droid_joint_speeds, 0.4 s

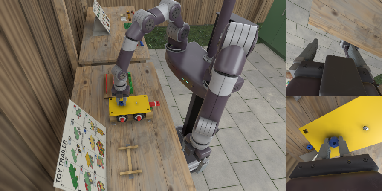R joints -15 36 49 69 1 27 -48, 454 -84 891, 0 0 -100, -88 48 0, 28. L joints 41 25 26 108 0 20 -40, 319 412 982, 0 0 -100, 1 -100 0, 94. Torso joints 808. Base. Camera 673 668 1693, -31 -65 -69, -91 41 3

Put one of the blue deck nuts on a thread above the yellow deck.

[0.00, 0.00, -0.02, 0.05, -0.01, -0.04, 2.10, 0.81, 0.00, 0.00, 0.00, 0.00, 0.00, 0.00, 0.00, 0.00, 0.000, 0.000, 0.000, 0.000]
